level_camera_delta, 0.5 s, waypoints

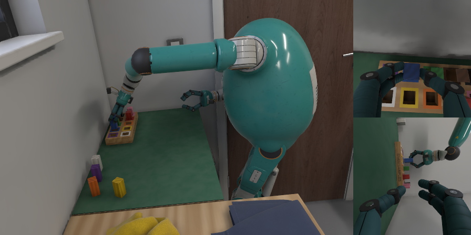R -9 526 1355, -95 -2 -30, 2 -100 0, 23, tips 0 -20 146, 12 19 147, -12 20 147. L -347 519 1217, -55 83 -2, -5 0 100, 23, tips 0 20 145, 12 -21 146, -12 -20 147. Base. Camera 1415, -4 41 91, 100 10 0

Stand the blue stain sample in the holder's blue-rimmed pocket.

R500500500500500500501t500499501i500500500m500500500 L500511499499499500485t500487495i500509497m500510497 B500500500
